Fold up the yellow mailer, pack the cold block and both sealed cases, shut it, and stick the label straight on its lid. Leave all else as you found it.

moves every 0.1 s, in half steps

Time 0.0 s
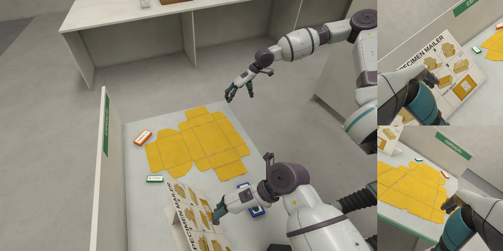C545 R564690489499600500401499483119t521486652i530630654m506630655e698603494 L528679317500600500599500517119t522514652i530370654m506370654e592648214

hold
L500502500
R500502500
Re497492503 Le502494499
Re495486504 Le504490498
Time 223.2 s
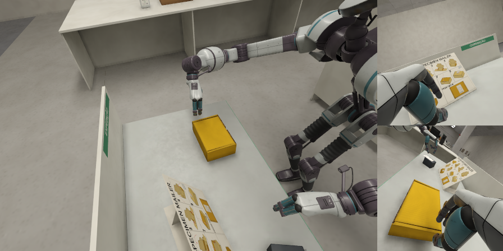C545 R500689466500600493498493400029t521533653i530582654m505583654e577661569 L570680318450585518586546520015t521467653i523418654m509446593e720693320

L590522392488500524500e595530569
L590522392491500525500e582528568
L589524395491500525500e563532569
L589524395489500526500e538542571
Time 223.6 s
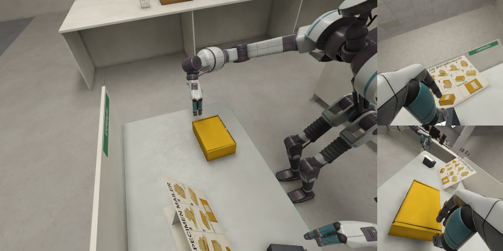C545 R501689466500600493498493400029t521533653i530582654m505583654e577661569 L588683296436576512576562516015t521467653i523417654m509446593e737699334

L589522395489500526500e511550569
L578522406492500523500e491550558
L545514445495502515500e487530531
L512508482e493510509
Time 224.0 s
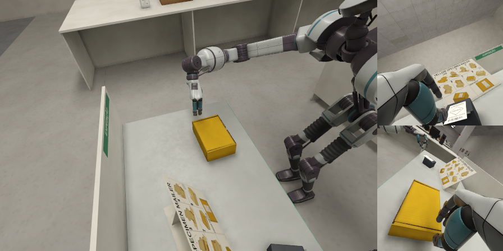C545 R501689466500600493498493400029t521533653i530582654m505583654e577661569 L601686280426566508567573512016t521468653i523417654m509446593e738708346

Le497500499
hold
hold
hold
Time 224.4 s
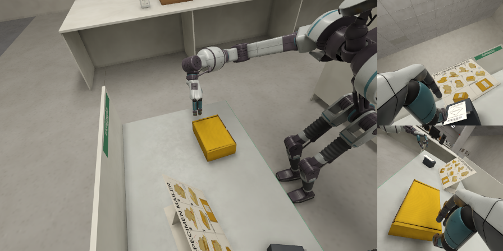C545 R500689466500600493498493400029t521533653i530582654m505583654e577661569 L600686280426567508567573512016t521468653i523417654m509446593e738708345

L492532501
L486562503
L481580506
L476572505
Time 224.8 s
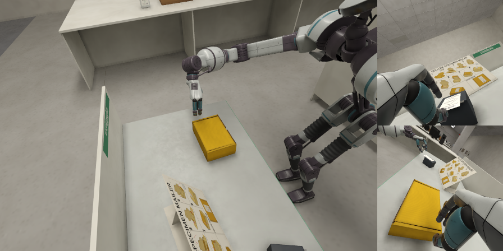C545 R500689466500600493498493400029t521533653i530582654m505583654e577661569 L597697281426567508567573512016t521468653i523417654m509446593e735711349

L467552505
L459532506
L455512505
L459504506
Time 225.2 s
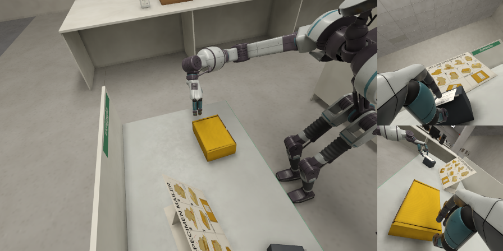C545 R500689466500600493498493400029t521533653i530582654m505583654e577661569 L589703282426567508567573512016t521468653i523417654m509446593e729714350

L474500504
L490498502500498500500
hold
L502500499t500498500
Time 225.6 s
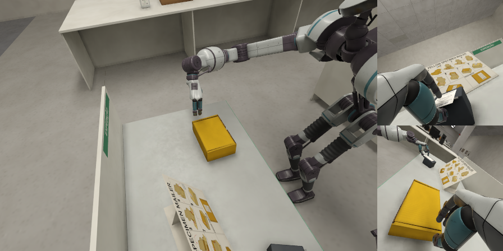C545 R500689466500600493498493400029t521533653i530582654m505583654e577661569 L587703282426567508567573513016t521468653i523417654m509446593e728715349

Lt500495500i500503500
hold
Lt500496500i500503500
Lt500496500i500503500
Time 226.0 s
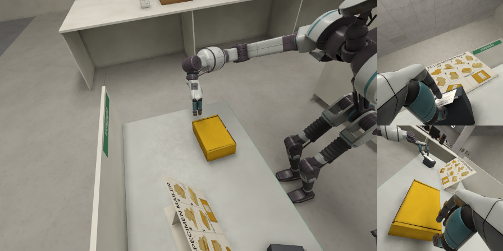C545 R500689466500600493498493400029t521533653i530582654m505583654e577661569 L587703282426567508567573513009t522462653i523420654m509446593e728715349

Li501503500
Lt500497500i501504500
Lt500497500
Lt500497500i500503500
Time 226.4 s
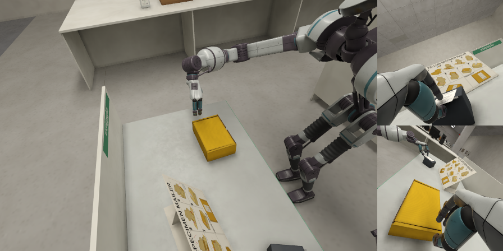C545 R500689466500600493498493400029t521533653i530582654m505583654e577661569 L587703282426567508567573513003t522459653i524424655m509446593e728715349

Lt500496500i500503500
Li500503500
Lt499496500i500503500
Lt499496500i500504500
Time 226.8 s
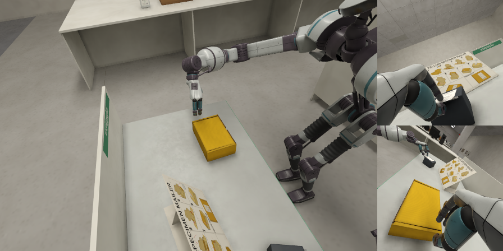C545 R500689466500600493498493400029t521533653i530582654m505583654e577661569 L587703282426567508567573513000t521454653i524428655m509446593e728715349

hold
Lt500496500i500499500
Lt500496500
Lt500499500i500501500
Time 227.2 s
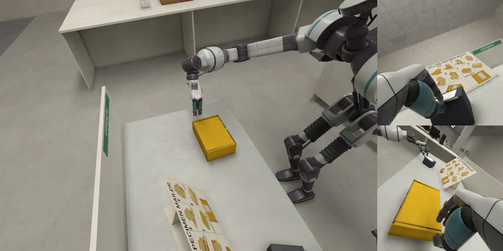C545 R501689466500600493498493400029t521533653i530582654m505583654e577661569 L587703282426567508567573513000t521451653i524427655m509446593e728715349

Lt501490496i502514496m500500498
Lt502479491i504525491m500501496
Lt504471486i506532485
Lt503474488m500500496
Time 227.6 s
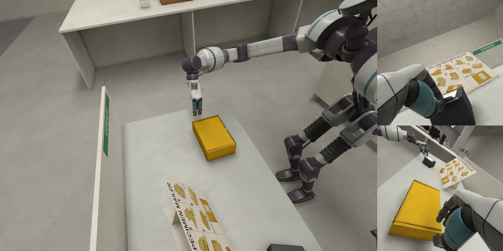C545 R500689466500600493498493400029t521533653i530582654m505583654e577661569 L587702282426566508567573513000t522446651i524430655m509446590e727715349

Lt503476489i506531485m500500496
Lm500500496
Lm500500496
Lm500500496
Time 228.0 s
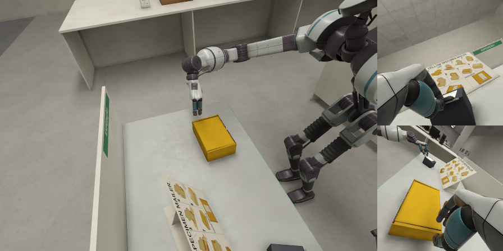C545 R500689466500600493498493400029t521533653i530582654m505583654e577661569 L587702282425566508566574513000t522446651i525430655m509446584e727715349

hold
L498498501m500500496
L492482501
L486464502
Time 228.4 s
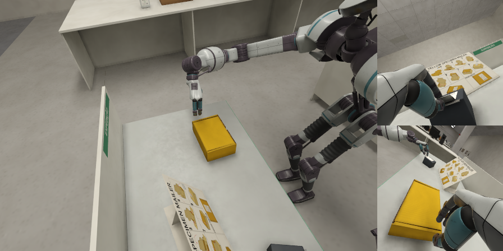C545 R500689466500600493498493400029t521533653i530582654m505583654e577661569 L586701282426567508567573513000t521447652i525433654m509446580e727714348

L479446502t503478490i505527487m500499498
L473434502t504474488m500498499
L473434502t504476489i504523489m500498499
R500502500 L477430501t503483493i503517492m500499499
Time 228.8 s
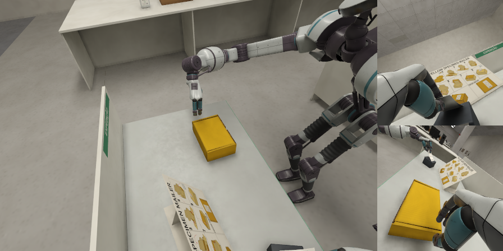C545 R500689466500600493498493400029t521533653i530582654m505583654e577661569 L581688282426567508567573513000t521447651i526434654m509444579e726710341

L481424501t502490497i501511496m500499498e498464453
L476424514501500497500t502491497i501510496m500500499e500458448
L462428535503498492500e496452443
L440438559507498486500e482450440
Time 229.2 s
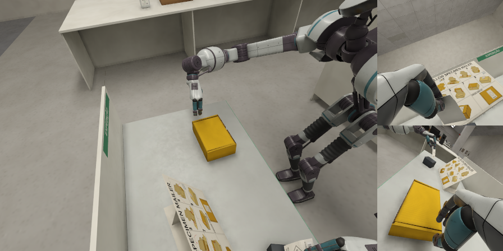C545 R501689466500600493498493400029t521533653i530582654m505583654e577661569 L575673287429570509570570515000t521448652i525433654m509444577e726701330

L420452580508496484500t503487495i502514494m500500501e462450438
L409466591510496481500t504484494i503517493e441458440
L407470594509496479500t504481492i504520491e421464444
L407468594511496478500t504478491i504523490
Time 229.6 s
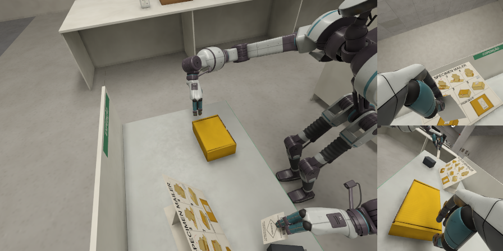C545 R501689466500600493498493400029t521533653i530582654m505583654e577661569 L557667305439578512579558521000t522447652i527433654m509444578e715692318

L407468596511496480500t505476489i505526488
L413472594510496481500t504475488i503527486
L422476590507496484500t504474488i503528486e402454462
L430478587506496487500t506474488e404460472
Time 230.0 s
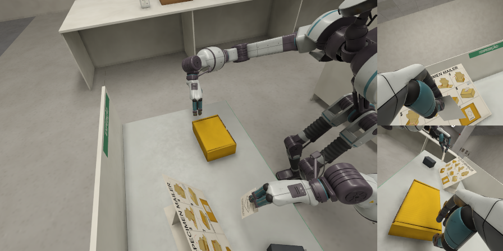C545 R500689466500600493498493400029t521533653i530582654m505583654e577661569 L541662323449585516585546526000t521447651i525433654m509444578e694683308

L434482592506496489500e397482490
L433486601504496490500e385504510
L435490611503494492500
L440492619500492496500
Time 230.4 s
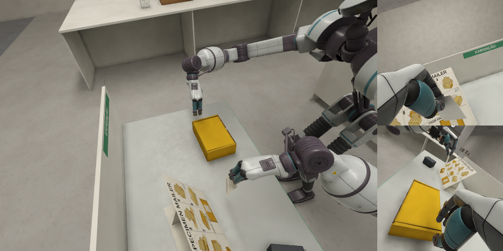C545 R500689466500600493498493400029t521533653i530582654m505583654e577661569 L528659344455588516587539531000t521447651i526434654m509444578e672682308

L450498626498492501500
L458502629497490503500
L467508632494490507500
L472510634492490507500
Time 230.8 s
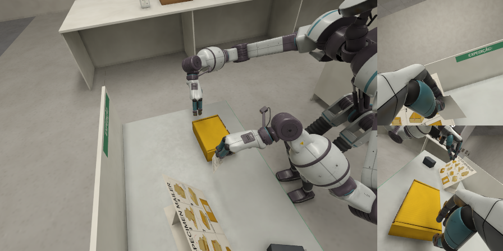C545 R500689466500600493498493400029t521533653i530582654m505583654e577661569 L520660369451587511583542536000t521447651i526434654m509444578e651691321

L481516635489490511500
L488520635486488514500
L495524636486488519500t507474488e449552592
L497526637486488519500e455550596
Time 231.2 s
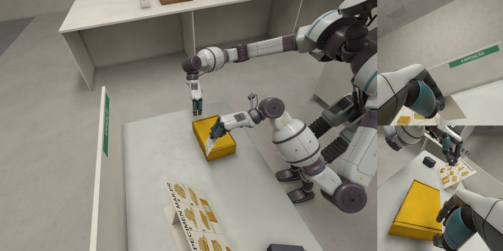C545 R500689466500600493498493400029t521533653i530582654m505583654e577661569 L517663396442582499575554539000t521447651i526434654m509444578e637701339

L499528636484488519500e461548600
L499528636484488519500e463544606
L500530634486488519500e467538604
L500530627486488519500e472532600
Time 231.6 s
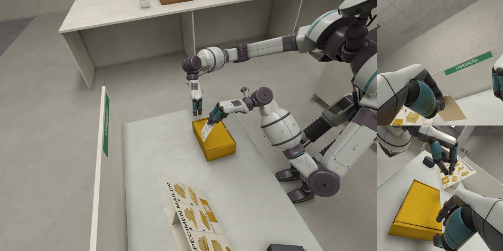C545 R500689466500600493498493400029t521533653i530582654m505583654e577661569 L516669422433573486564566539000t522447651i526434654m509444578e630710360

L501540603487490516500e486528581
L501552577491492510500e502526558
L500542543496496506500
L500520515
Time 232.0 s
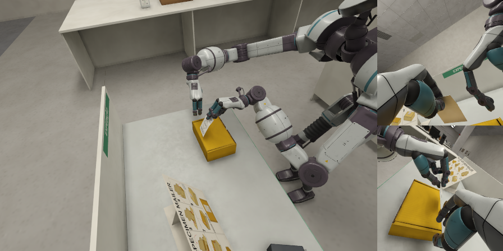C545 R500689466500600493498493400029t521533653i530582654m505583654e577661569 L516676436429567479557573538000t522447651i526434654m509444578e628715373

L500504500t507475489i504526487
Lt507482493i503520491m500500499
Lt506489496i501513495
L500508500t505491497i499512495
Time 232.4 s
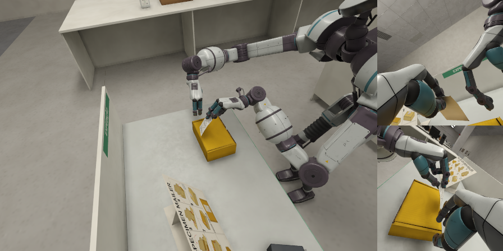C545 R501689466500600493498493400029t521533653i530582654m505583654e577661569 L516677436429567479557573538000t524447652i529433654m509444578e629715373

L503528503t502491497i496513495
L513550506t505491497i500512496m500500501
L528558510e538520493
L539556510e540518492
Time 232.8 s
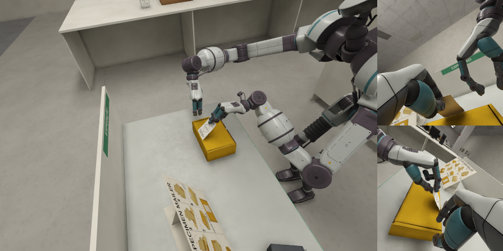C545 R500689466500600493498493400029t521533653i530582654m505583654e577661569 L520686437429567479557573538000t522448652i525433654m509444578e634718372

L539548512t506489496i501510495e536518494
L534540510e533516497
L524530505e523510499
L514520503
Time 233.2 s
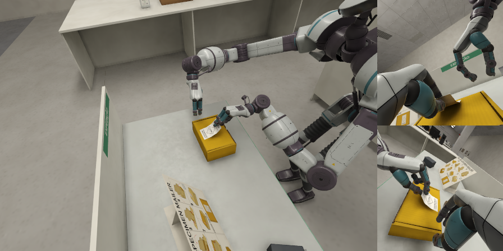C545 R501689466500600493498493400029t521533653i530582654m505583654e577661569 L526693439429567479557573538000t522448652i525433654m509444578e641721371

L505512502
hold
hold
hold
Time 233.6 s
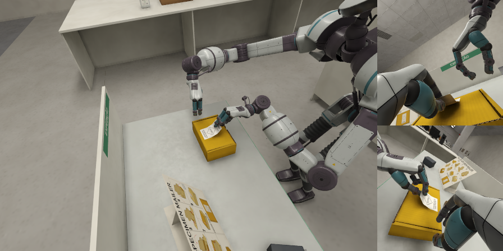C545 R500689466500600493498493400029t521533653i530582654m505583654e577661569 L526694439429567479557573538000t522448652i525433654m509444578e641722371

R509506458500492506500
R517512415498484512500t500501500i500499500m500499500
R524516389498480516500
R523516391496482517500
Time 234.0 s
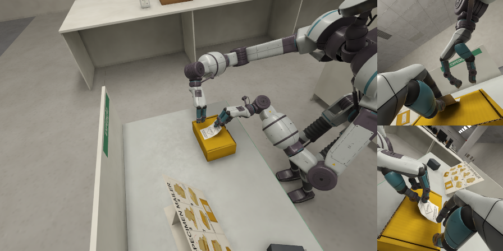C545 R503691450493599492508492401027t521534653i530582654m505582654e574664562 L526694439429567479557573538000t522448652i525433654m509444578e641722372

R524516395496482517500t500503500i500499500m500499500
R522520405497482514500t500501500
R514530434498488512500
R506542467499494507500t500499500e502516484
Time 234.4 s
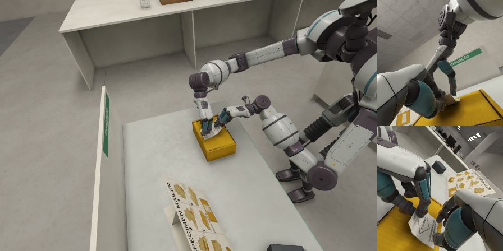C545 R507697433485598489519492402025t521535653i530581654m505581654e572668551 L526694439429567479557573538000t522448652i525433654m509444578e641722372

R503542490 L500500500
R500530500
R501520502 Lt506489496i502513495
R500520500
